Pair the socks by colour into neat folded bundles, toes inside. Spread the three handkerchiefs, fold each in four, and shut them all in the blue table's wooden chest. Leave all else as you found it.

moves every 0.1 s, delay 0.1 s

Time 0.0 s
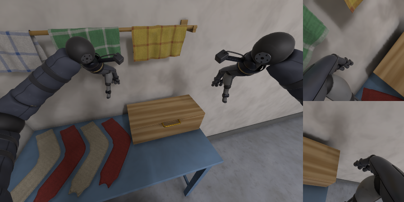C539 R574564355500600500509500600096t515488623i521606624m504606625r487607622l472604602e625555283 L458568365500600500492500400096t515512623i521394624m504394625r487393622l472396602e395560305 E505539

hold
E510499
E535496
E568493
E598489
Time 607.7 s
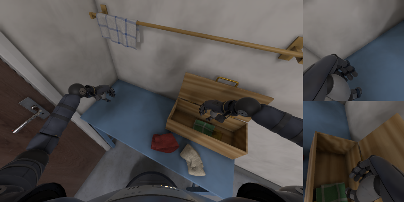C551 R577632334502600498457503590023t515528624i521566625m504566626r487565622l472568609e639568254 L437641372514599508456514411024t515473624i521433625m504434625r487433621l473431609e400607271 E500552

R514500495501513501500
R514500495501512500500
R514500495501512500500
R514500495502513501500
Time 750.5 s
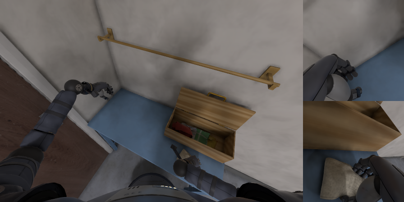C551 R561700289500600500593500536057t515511624i521582625m504583625r487584622l473586609e598621237 L434636373514599508455514412024t515473624i521434625m504434626r487434622l472431609e397604273 E500552

R500501500
hold
R500501500
hold
R500501500
Ri500501500
R500501500
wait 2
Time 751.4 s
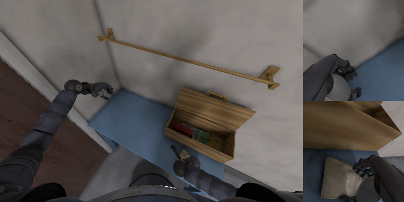C551 R561701289500600500593500536057t515511624i521583626m504583626r487584622l473586609e598621237 L434636374514599508455514412024t515473624i521434625m504434626r487434622l472431609e397604273 E500552

Rm500500501
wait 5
Ri500501501
hold
hold
hold
hold
Ri500500499m500500499
hold
hold
hold
R500501500
hold
R500501500
R500502500m500500501
hold
hold
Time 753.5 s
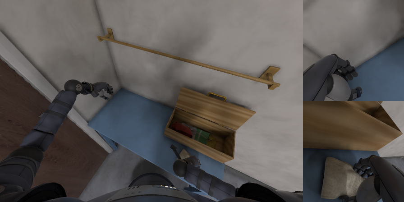C551 R561701289501600500593499536057t515511624i521583625m504583625r487584622l473586609e598621237 L434636374514599509455514412024t515473624i521434625m504434626r487434622l472431609e397604273 E500552

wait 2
Ri499500501
Rt500509500i500491500m500492500r500492500l499491500
Rt500512500i500488500m500488500r500488500l499488500
Rt500512500i500488500m500488500r500488500l500488500
Rt500510500i500488500m500488500r500488500l500488500
R500502499t500509500i500488500m500488500r500488500l500489500
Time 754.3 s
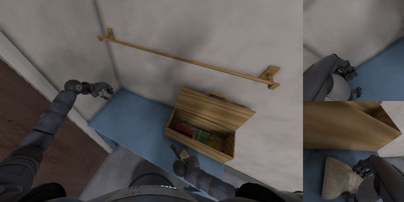C551 R561701289501600501593499536035t515521624i521572626m504571625r487571622l472573609e598621237 L434636374514599508455514412024t515473624i521434625m504434626r487434622l472431609e397604273 E500552

Rt500510500i500494500m500495500r500495500l500495500
Rt500506500i500493500m500495500r500495500l500496500
Rt500505500
Rt500502499i500497499m500499500r500495500l500496500
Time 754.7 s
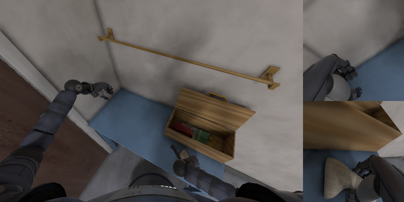C551 R561701289501600501593499536021t515528625i521564626m504563625r487563622l472564609e598621237 L434636374514599509455514412024t515473624i521434625m504434626r487434622l472431609e397604273 E500552

R499502499t501510498i500494498m500497499r500494500l500495500
Rt501515496i500491498m500496499l500495500
Rt501518495i500490497m500495498
hold
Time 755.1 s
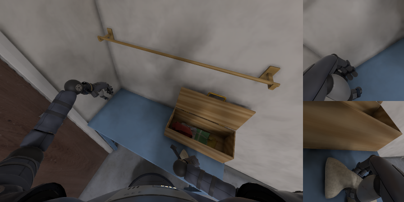C551 R561701289500600501593499536015t515531624i521562626m504561625r487558622l472558609e598621237 L434636374514599508455514412024t515473624i521434625m504434626r487434622l472431609e397604273 E500552

Rr500498499
Rt502513496
Rt502514496
Ri499492498
Rt501513496
Rm500498500
hold
R500500500m501497499
Rt502514496r501498500l500499500
Ri500491497
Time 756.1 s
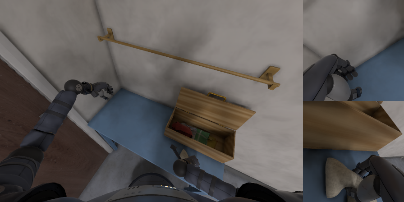C551 R561701289500600500593500537013t515532624i521561626m504560625r487557622l472557609e598621237 L434636374514599508455514412024t515473624i521434625m504434626r487434622l472431609e397604273 E500552

R500500500
R500499500
R500497500
R500496500
R500494500
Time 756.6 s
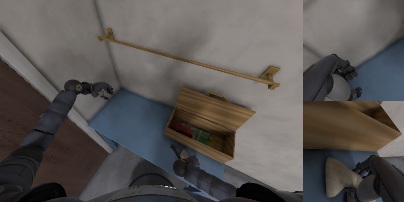C551 R561700289500600500593500537013t515532624i521561625m504560625r488557623l472557609e598621237 L434636373514599508455514412024t515473624i521434625m504434626r487434622l472431609e397604273 E500552

R500492500
R500489500
R500487500
R501486500
